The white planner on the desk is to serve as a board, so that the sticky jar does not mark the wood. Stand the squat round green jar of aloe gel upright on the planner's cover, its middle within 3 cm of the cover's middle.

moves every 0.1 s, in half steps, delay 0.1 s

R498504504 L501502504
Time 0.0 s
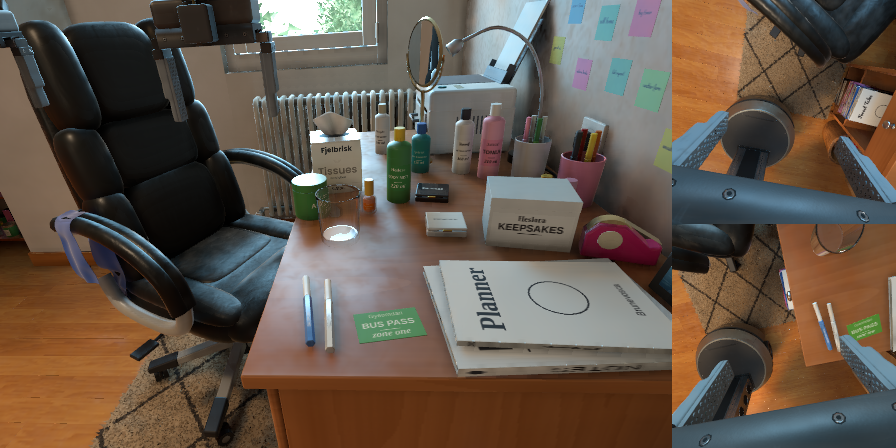C527 R462519373500600500600500495110e476426321 L367515402500600501600500494110e317430363

R503502503
R510500505503502500500
R524498506510504502500
R538498507517506501500
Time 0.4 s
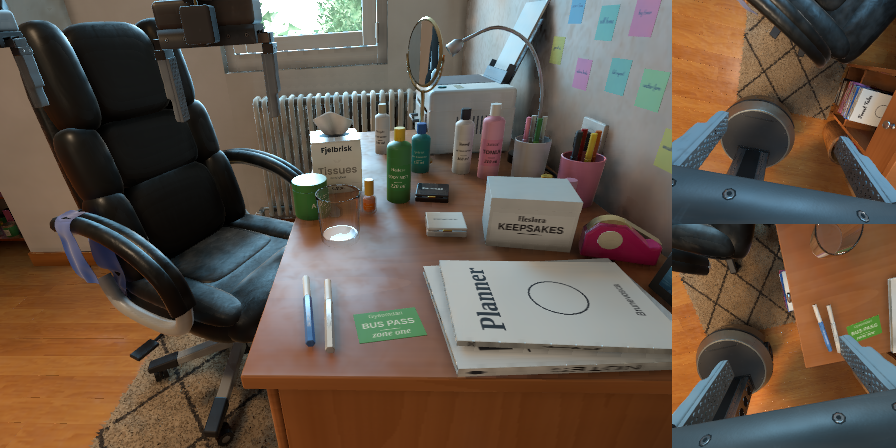C527 R464518373500600503600501494110e477427319 L367515402500600501600500494110e317430363

R552500507521506503500
R559504509527508503500
R562510512531508505500
R560518516532508503500e567592388
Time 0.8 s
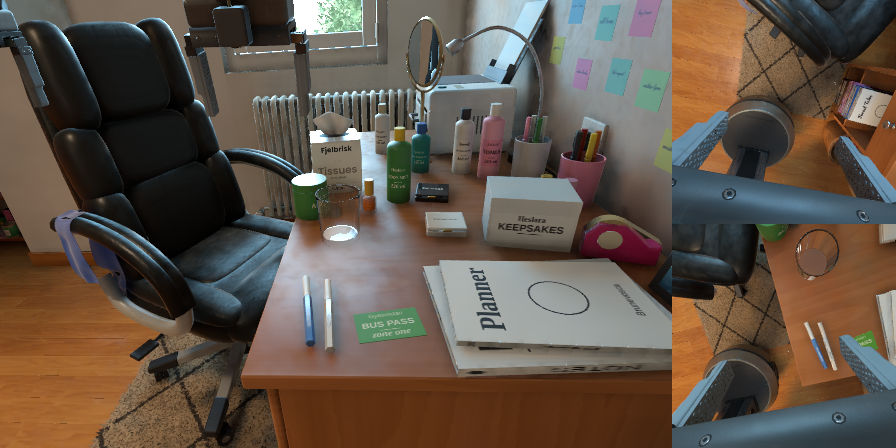C527 R474518374498598519599504490110e484432310 L367515402500600501600500494110e317429363

R552526523532508503500e561610400
R542534532531508505500
R524540545532504506500
R508542557531502505500
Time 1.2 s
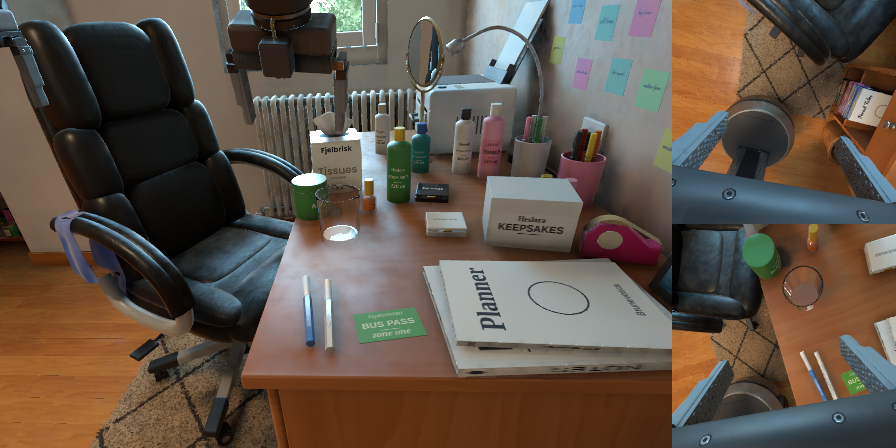C527 R484523378496591540599511487110e495450296 L367515402500600501600500494110e317429363

R492546563527498503500e519590470
R497606542510500499500e518650490
R465568563512496505500e506686519
R453494592522492504500 L502504506
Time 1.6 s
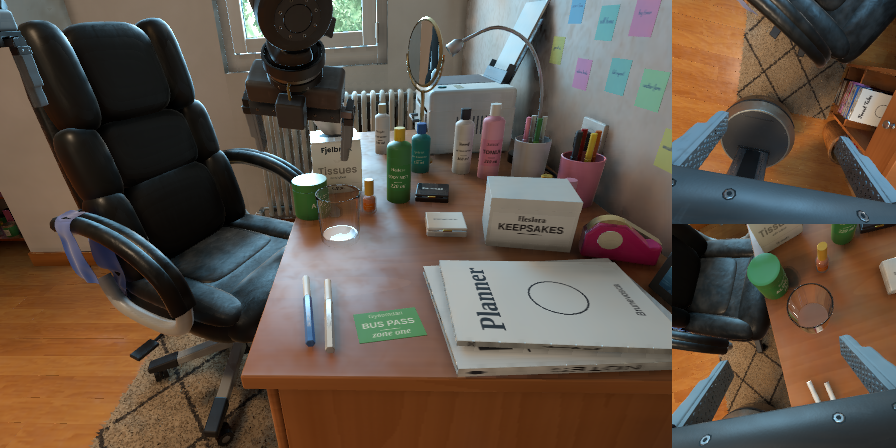C527 R484540382494585552598514489110e500472291 L367515402500600501600500494110e317429363

R446444617528490502500
R462482571516496500500
R481508530506500498500
R496502514504500499500
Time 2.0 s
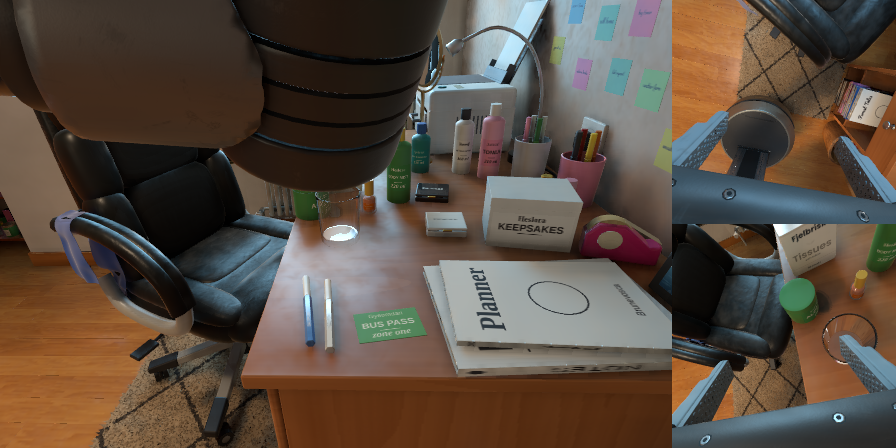C527 R475534398489577563599516497110e497498302 L367516402500600501600500494110e317429363

hold
R507502507
R502502509
hold
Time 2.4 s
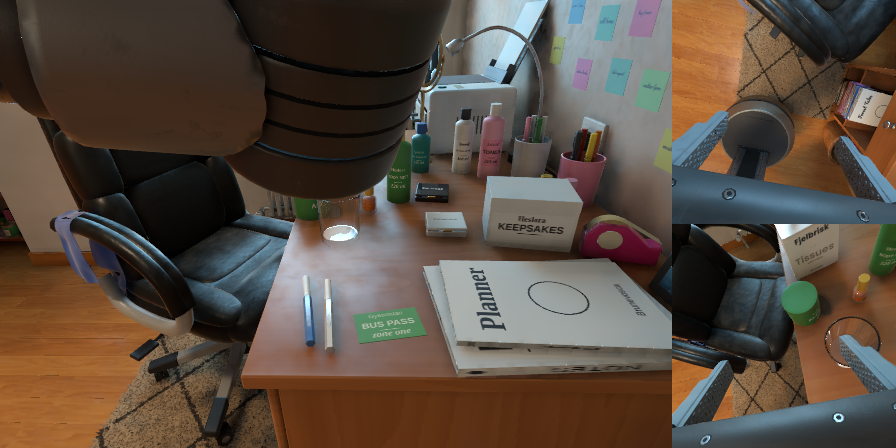C527 R475534399489576564599516498110e497499303 L367515402500600501600500494110e317429363

hold
hold
R504504507
hold
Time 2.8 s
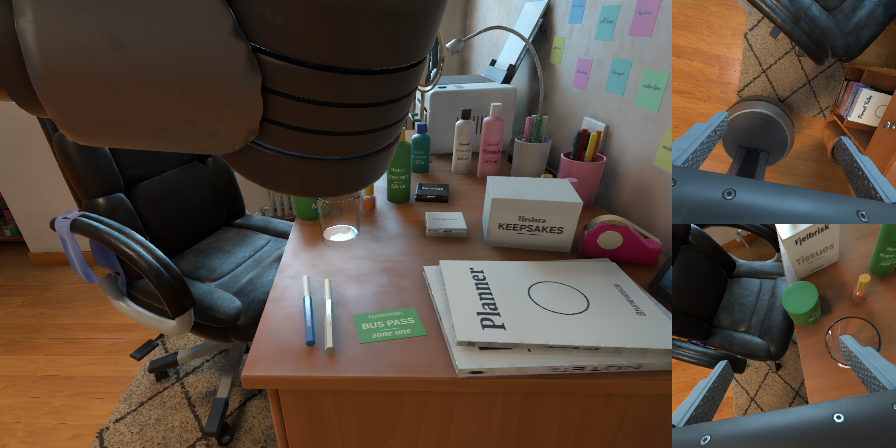C527 R474534399489576564599516498110e497499303 L367515402500600501600500494110e317429363

R502504509
hold
hold
R506512519493502498500
R508522533488504495500e495498531
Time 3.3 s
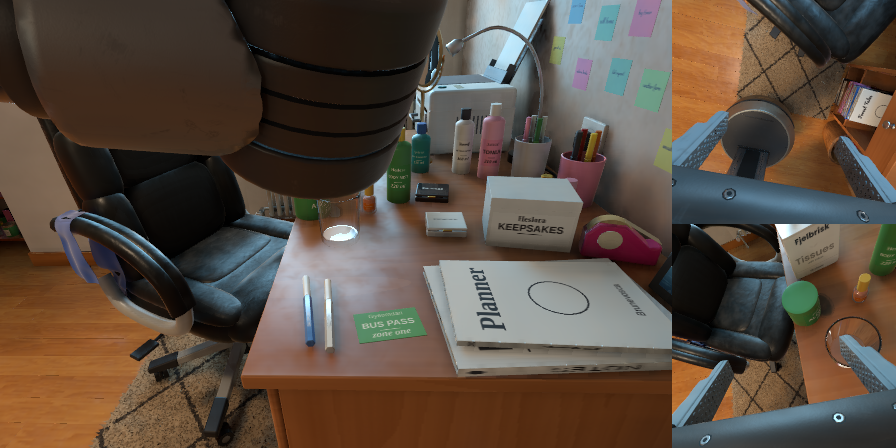C527 R475534399489576564599516497110e496500305 L367515402500600501600500494110e317429363

R512534553481504493500e488500559
R514540565476506491500e482486577
R514542573472506490500e478468586
R515542575471506488500e473454588
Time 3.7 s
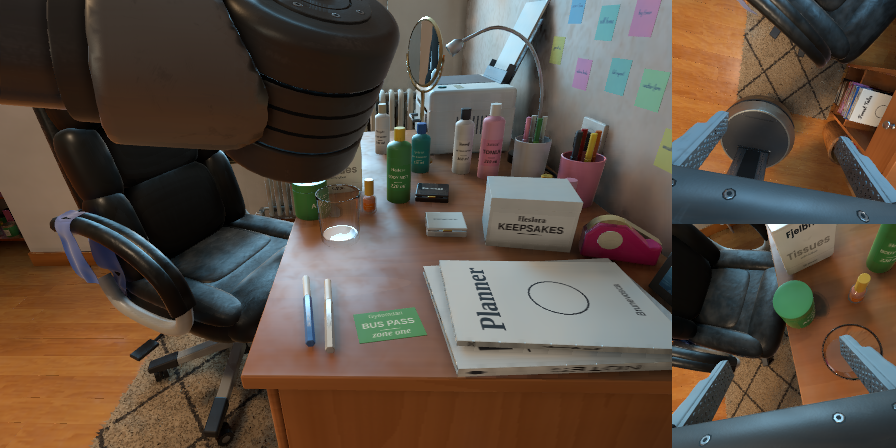C527 R476540407494584554599512494110e492502318 L367515402500600501600500494110e317430363

R514538567475506490500e472452578
R513532558479504492500e475458559
R511526546483504493500e479468543
R508518536489502494500e487474528
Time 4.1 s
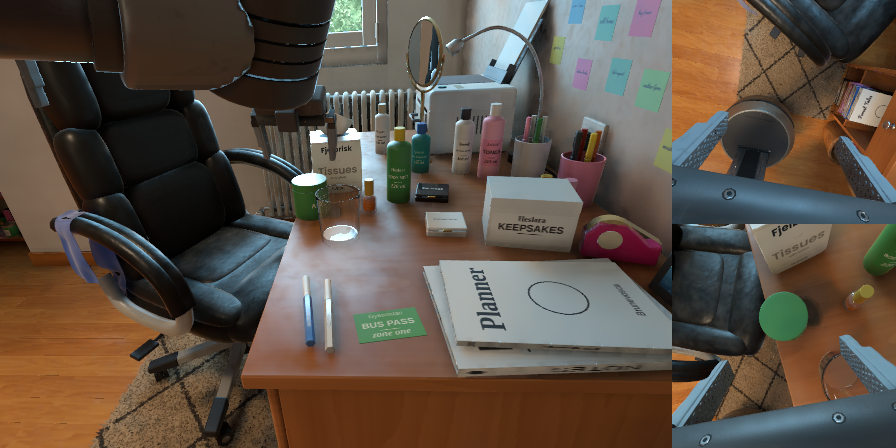C527 R479548421502593537599503489110e482493342 L367515402500600501600500494110e317430363

R504512523493502495500
hold
hold
hold
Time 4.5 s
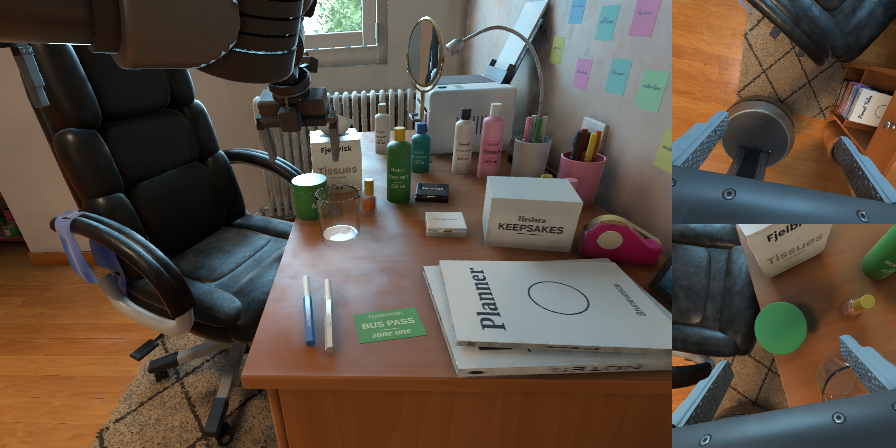C527 R480549424504594533599500488110e479492346 L367515402500600501600500494110e317430363

hold
R501504507
hold
R501516513
R500534521e512498484
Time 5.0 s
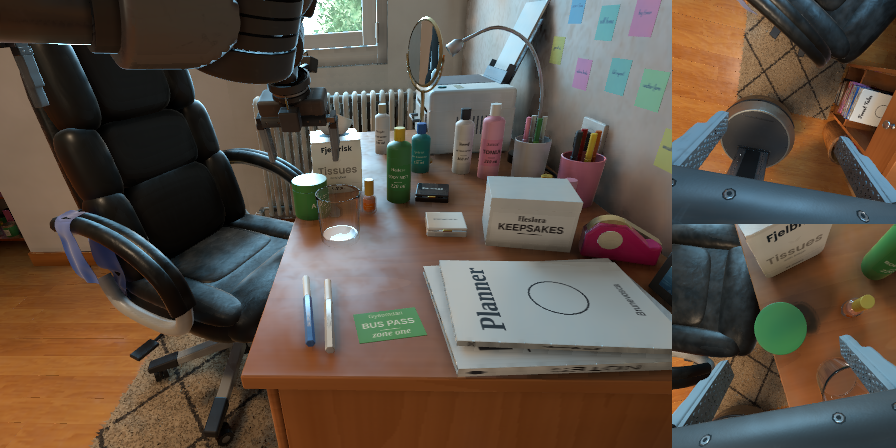C527 R480550424504594534599500488110e479492346 L367515402500600501600500494110e317430363

R501564534e506500489
R503588543e497510500
R505594541
R505584539
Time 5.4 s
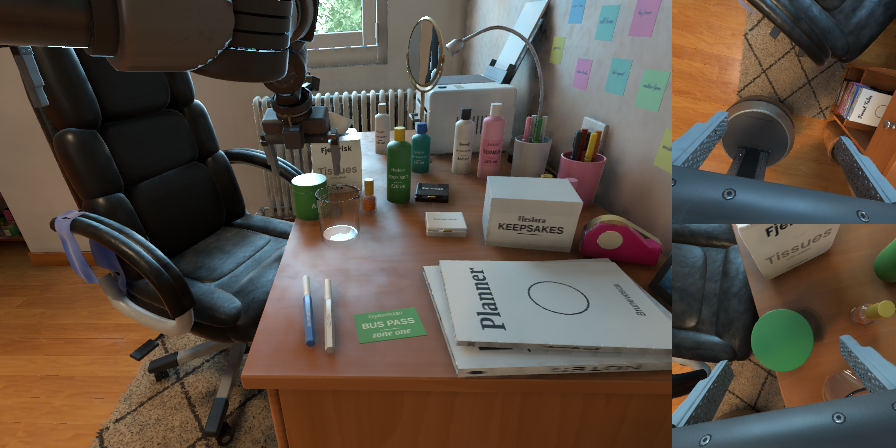C527 R480563429504594533599500488110e474495351 L367515402500600501600500494110e317429363

R505566533
R504548526
R503530516
R504516510
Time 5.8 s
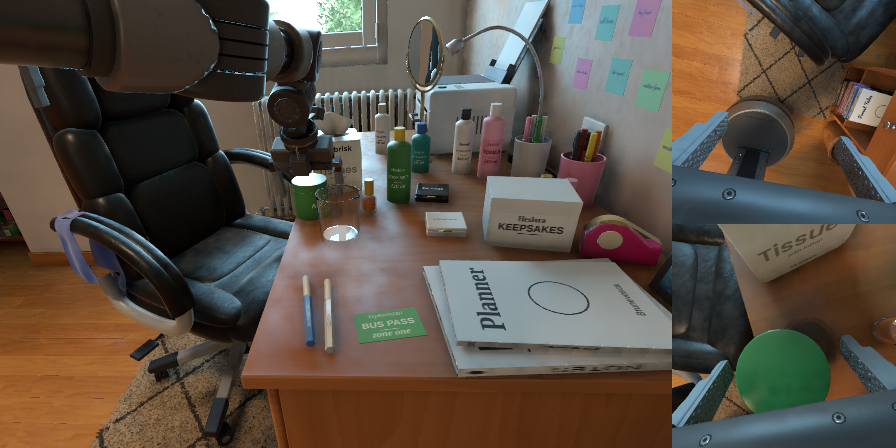C527 R480574434504594533599500488110e468500356 L367515402500600501600500494110e317429363

hold
R502506509501500501460
R502506509500500500460
R502506509500500500460
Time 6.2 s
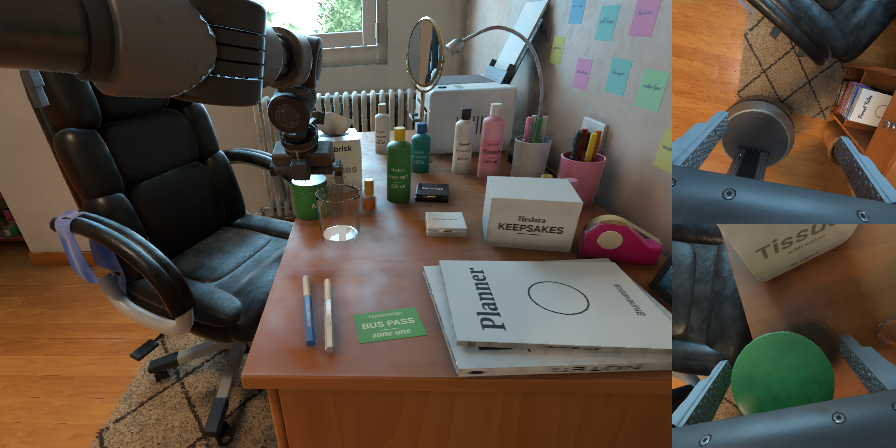C527 R480575434504594534599500488110e469500356 L367515402500600501600500494110e317429363

R502504509500500500460
R504504507500500500460
R504506507499500501490
R504506507499500501490
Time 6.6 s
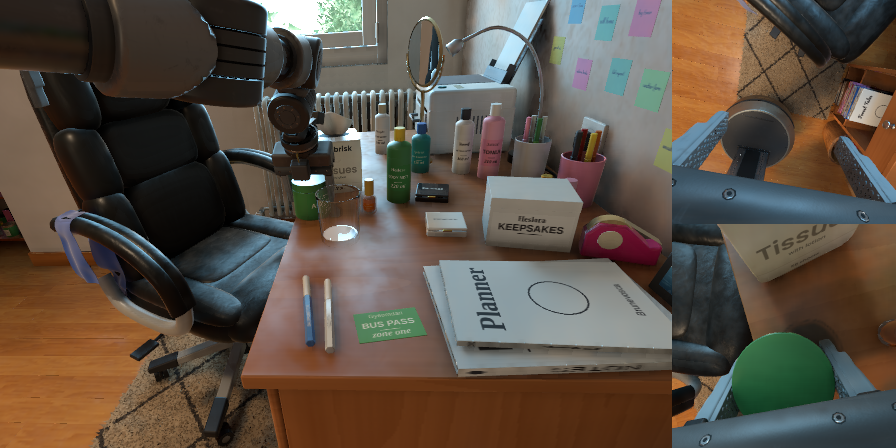C527 R480575434504594534599500488072e469500355 L367515402500600501600500494110e317429363

R501506507500500500490
hold
hold
hold
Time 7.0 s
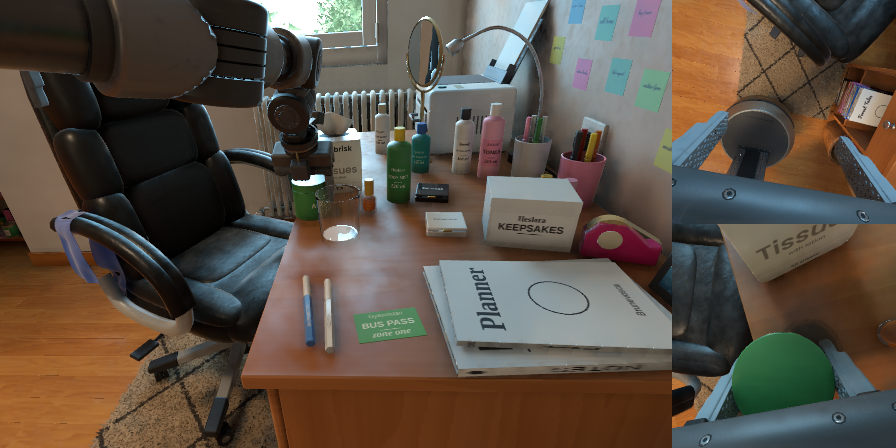C527 R480575434504594534599500488072e469500355 L367515402500600501600500494110e317429363

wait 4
R502506509
hold
hold
R502484509
R502460509499500501500
R508424503499502501500
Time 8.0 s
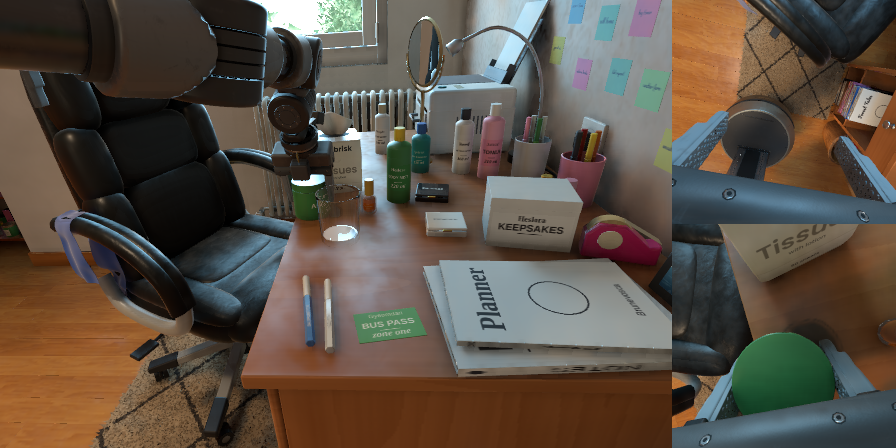C527 R480573434504594534599500488072e470498355 L367515402500600501600500494110e317429363

R513400494499504501500
R528392481500510500500
R543402467500514500500e565430435
R561428449500518500500e573436420
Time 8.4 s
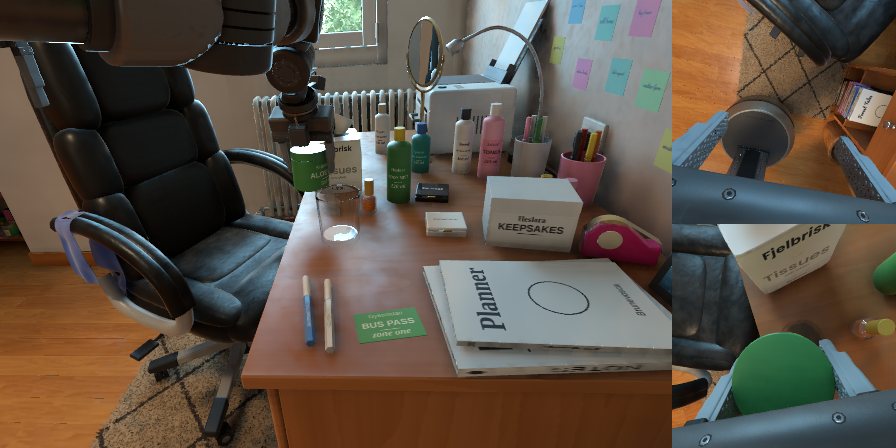C527 R484553431506594534599500483072e476487351 L367515402500600501600500494110e317430363

R574458432499520501500e574450405 Le490474485
R583482422499520501500e572474394
R584496420499520501500e563488393
R584500420499520501500e558494396
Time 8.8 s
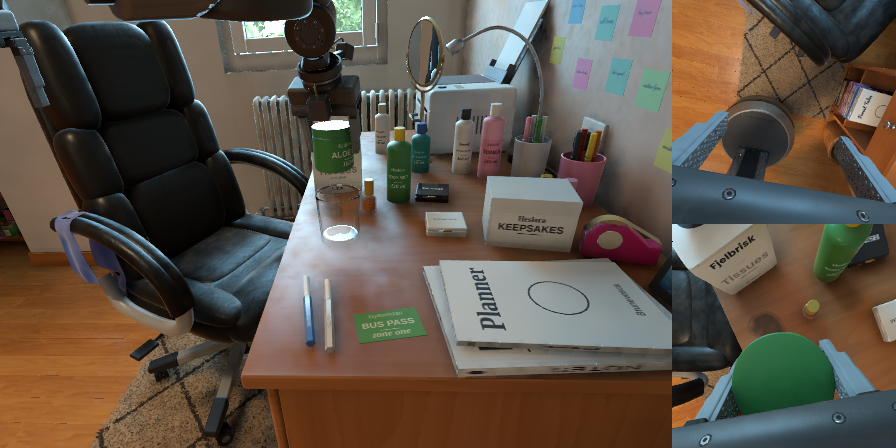C527 R499545416510594533595500470072e487482337 L367515402500600501600500494110e317429363

R584500423500518500500e550496397
R583502422500518500500e548494397
R584506420499518499500e539492399
R586514419499520499500
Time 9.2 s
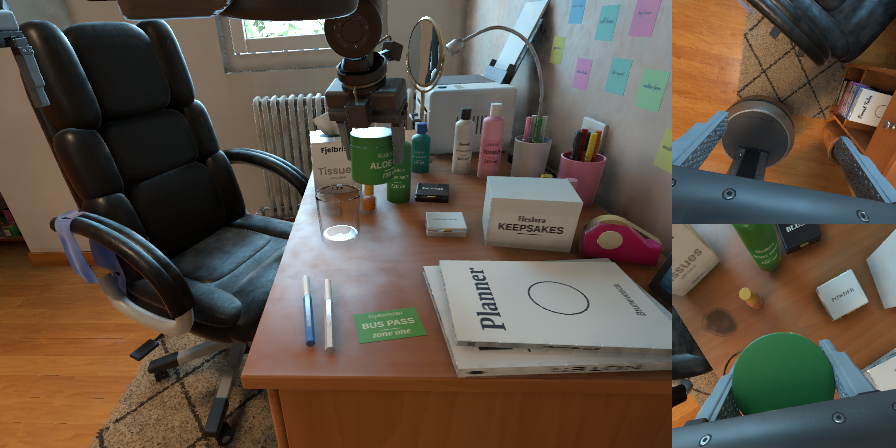C527 R514545401514594531591500459072e492482326 L367515402500600501600500494110e317429363

R584520420500520500500
R584524420500520500500
R584524420500518500500
R583526422500518500500
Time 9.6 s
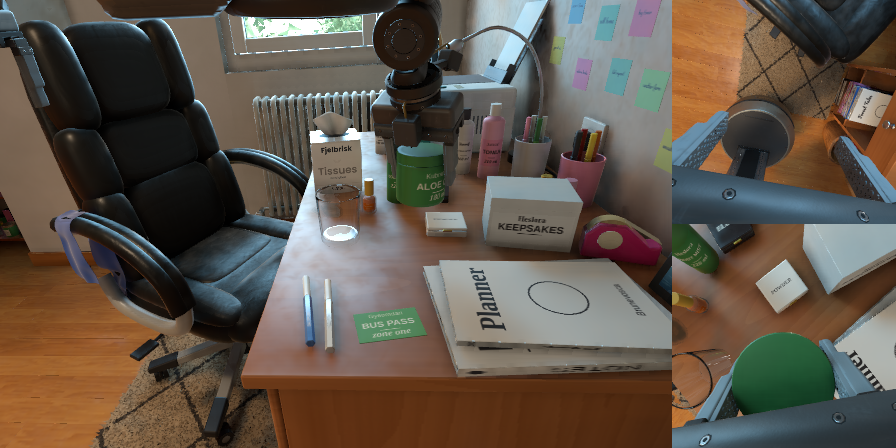C527 R531548384518594529585500447072e497482313 L367515402500600501600500494110e317429363

R583526422500520500500
R583526422499520499500
R583526422499518499500
R581530423499518499500
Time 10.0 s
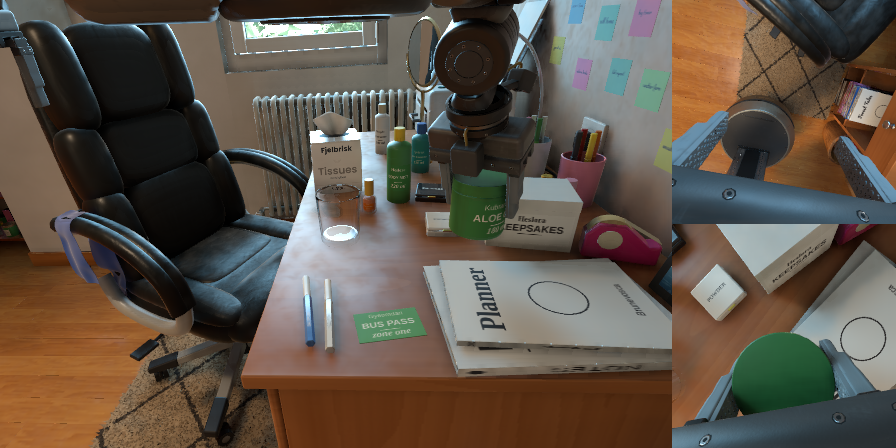C527 R549554366522594526576500435072e499483304 L367515402500600501600500494110e317429363

R578532426500518500500
R563540444500514500500
R546548462500510500500
R525546483
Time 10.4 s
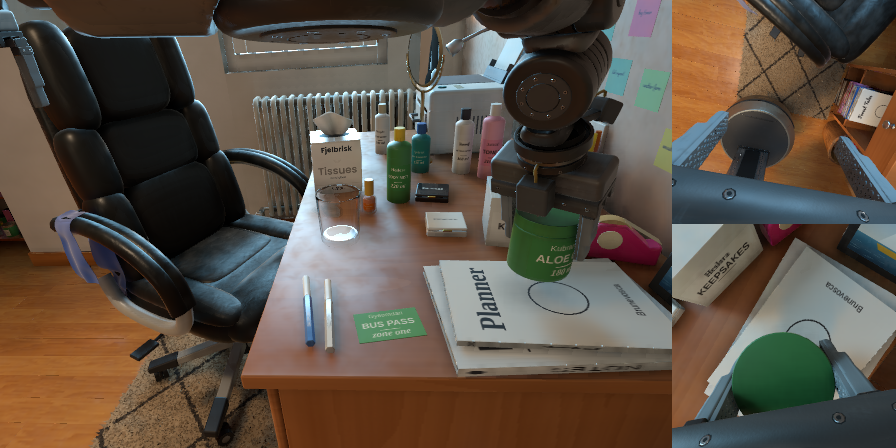C527 R563562352524594523568500427072e498486305 L367515402500600501600500494110e317429363

R510534494499502499500
R503518503
hold
hold
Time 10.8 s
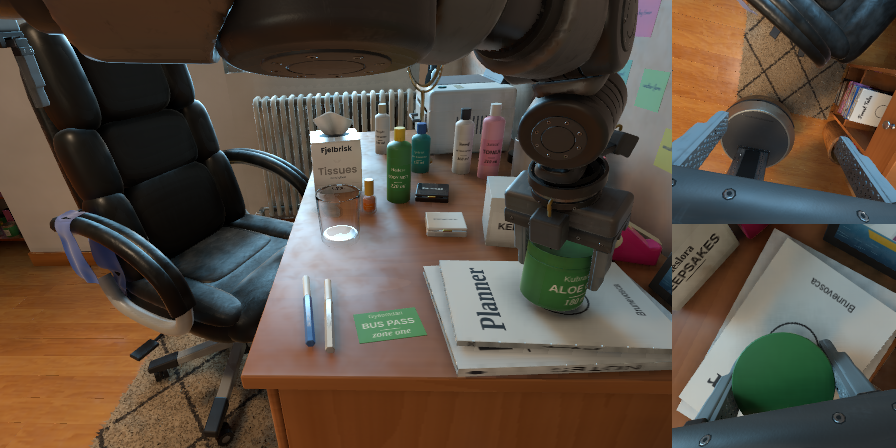C527 R565568350525594523567500426072e498488305 L367515402500600501600500494110e317429363

hold
hold
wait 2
R505498503
hold
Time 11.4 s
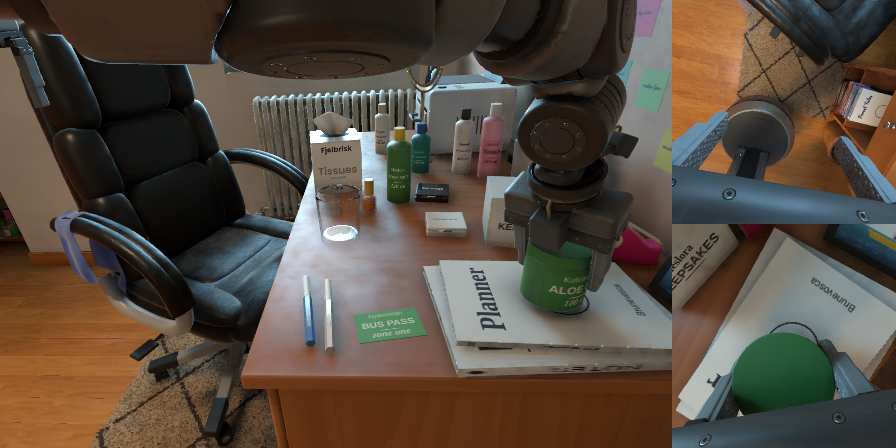C527 R565568350525594523567500426072e498488305 L367515402500600501600500494110e317429363

R505498503
hold
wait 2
R504502504
R503506503
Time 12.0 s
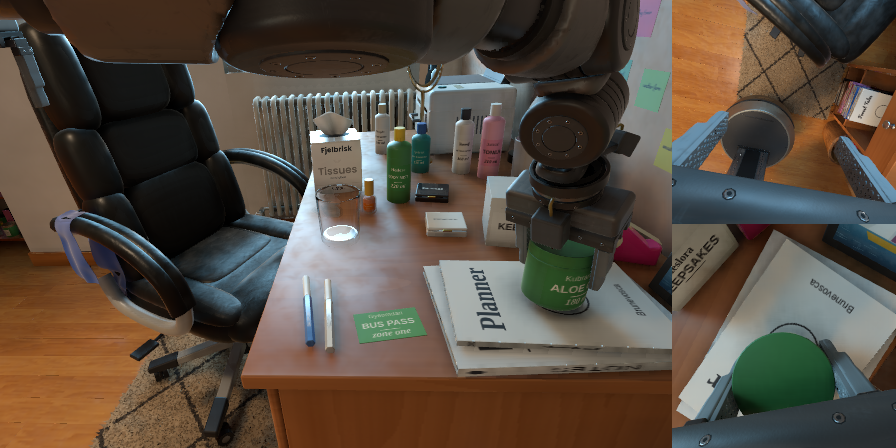C527 R565567350525594523567500426072e498488306 L367515402500600501600500494110e317429363

R503510503
R504512502
R503512503
R503512503
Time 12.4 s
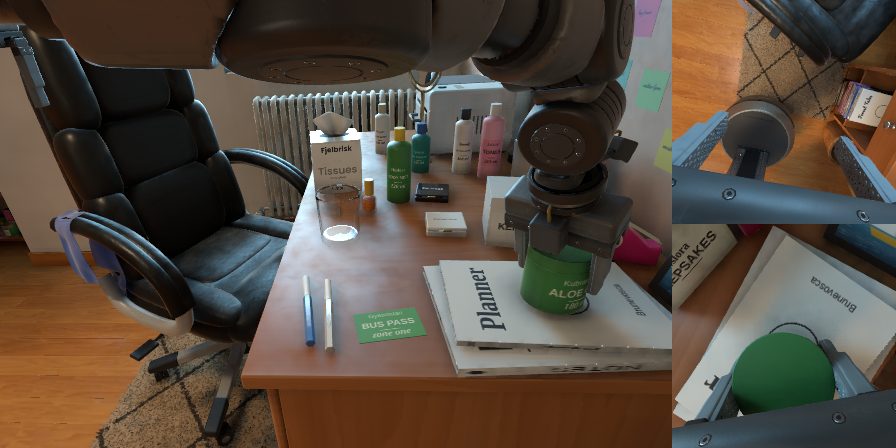C527 R565570350525594523567500426072e498489306 L367515402500600501600500494110e317429363

R503512503
R504500504
hold
R507500505
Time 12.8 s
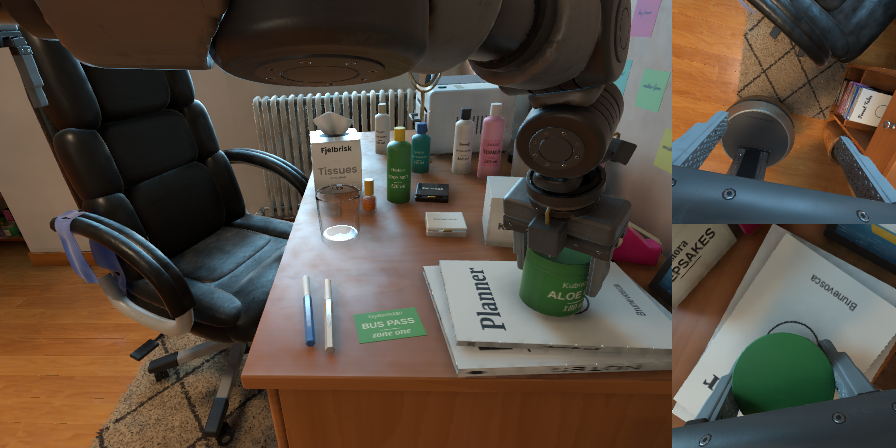C527 R565569350526594523567500426072e498489306 L367515402500600501600500494110e317429363

hold
hold
hold
R504502504500500500538
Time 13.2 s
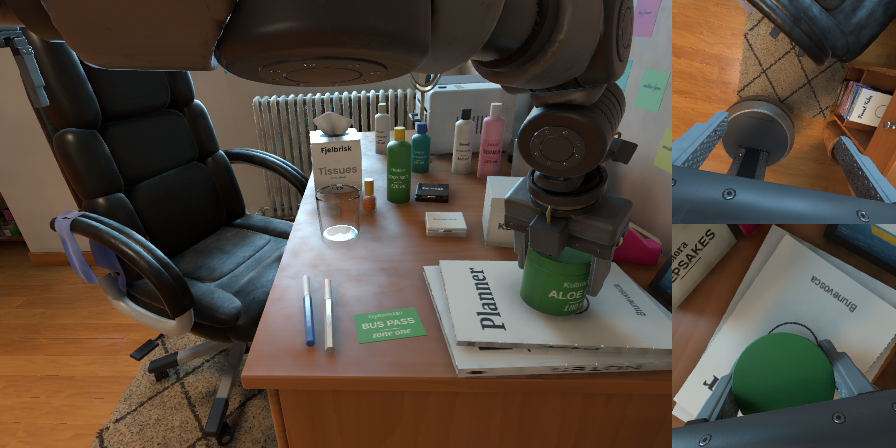C527 R565569350525594523567500426072e498489306 L367515402500600501600500494110e317429363

hold
hold
hold
hold
R505504503
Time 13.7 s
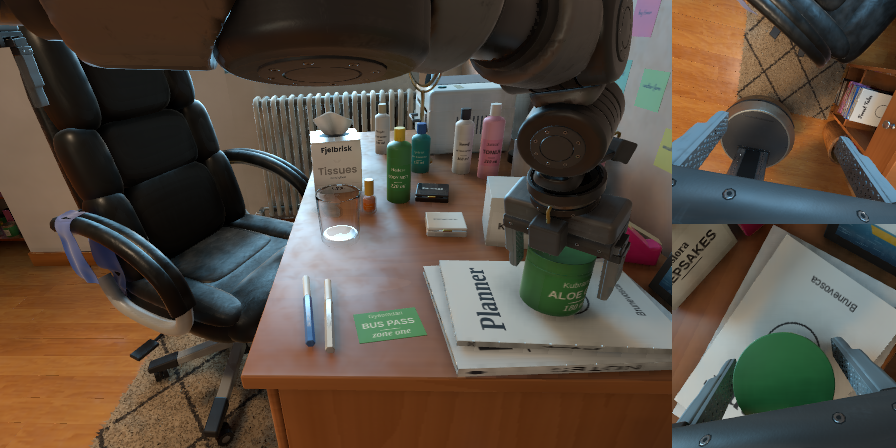C527 R565569350525594523567500426109e498489306 L367515402500600501600500494110e317429363

hold
hold
R501492501
R497476497
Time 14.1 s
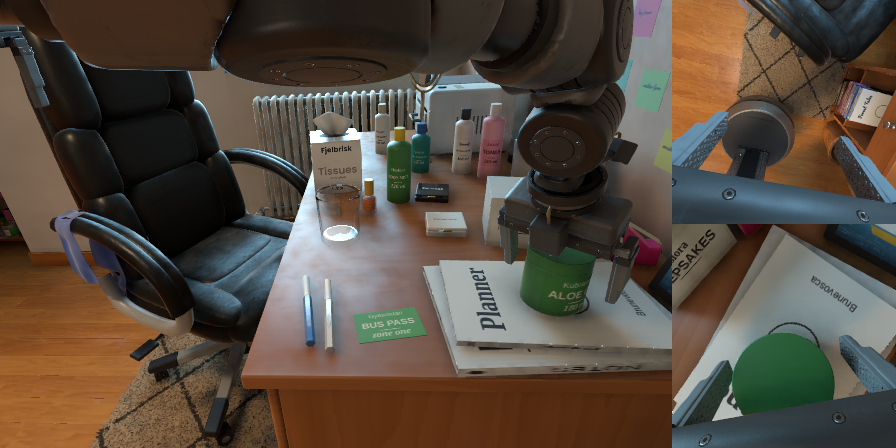C527 R565569350525594523567500426110e498489305 L367515402500600501600500494110e317429363

R491452490
R482430486
R478416482
R478414482
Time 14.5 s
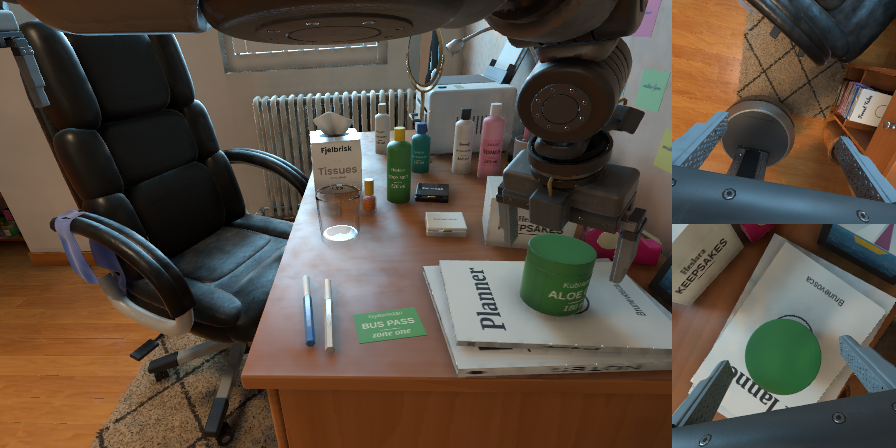C527 R561556347526594523567500426110e500482295 L367515402500600501600500494110e317429363

R481428485
R486448491
R493472495
hold
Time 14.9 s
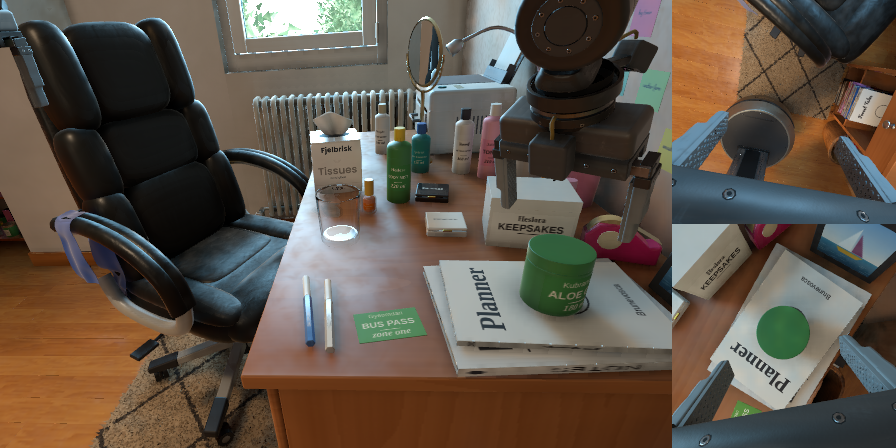C527 R558544344526594523567500426110e500479288 L367515402500600501600500494110e317429363

hold
R501502504 L501502504
hold
hold
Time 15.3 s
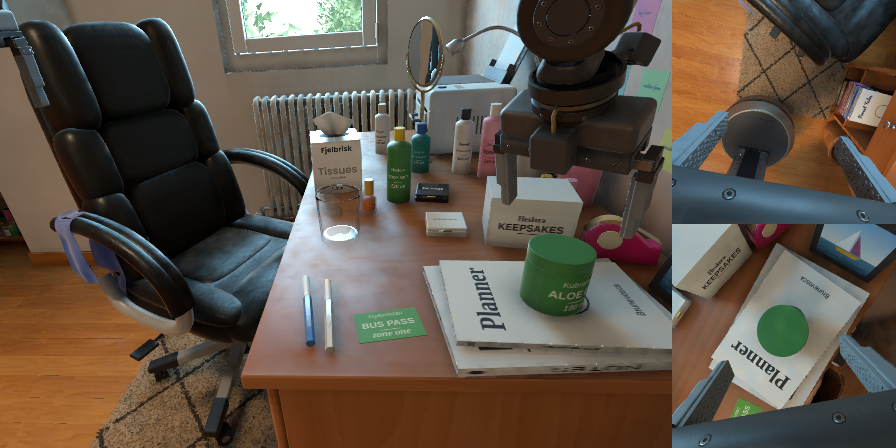C527 R558544344525594523567500426110e500479288 L367515402500600501600500494110e317429363

hold
hold
hold
hold
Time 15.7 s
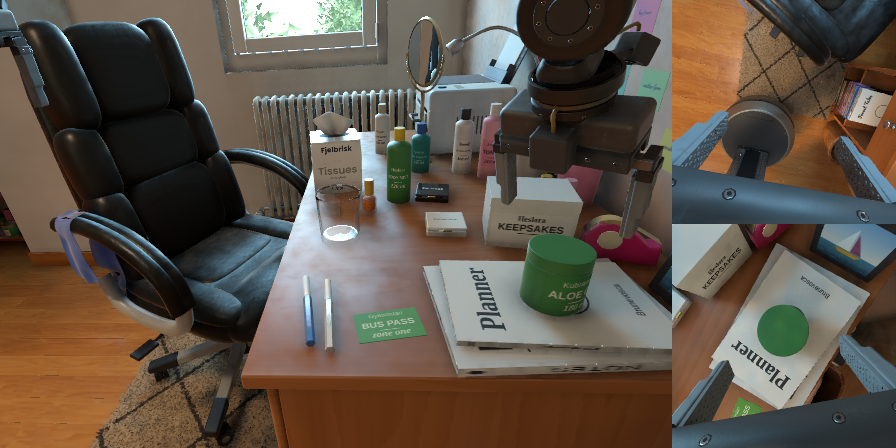C527 R558544344525594523567500426110e500479288 L367515402500600501600500494110e317429363

hold
hold
hold
hold
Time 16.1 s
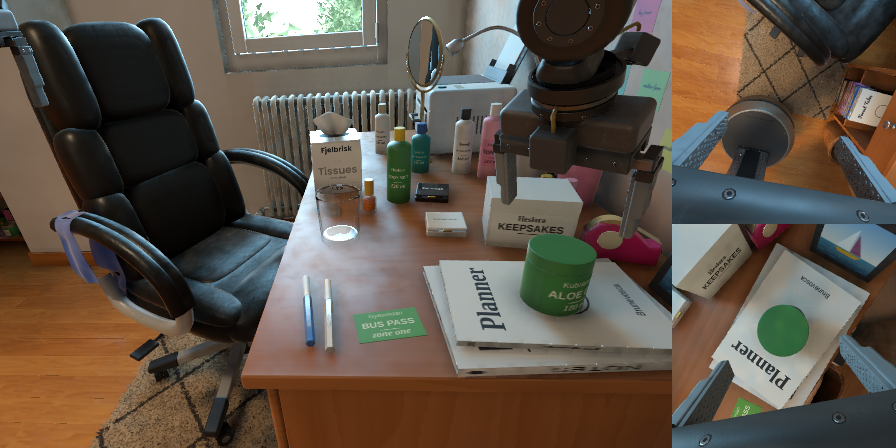C527 R558544344525594523567500426110e500479288 L367515402500600501600500494110e317429363

done
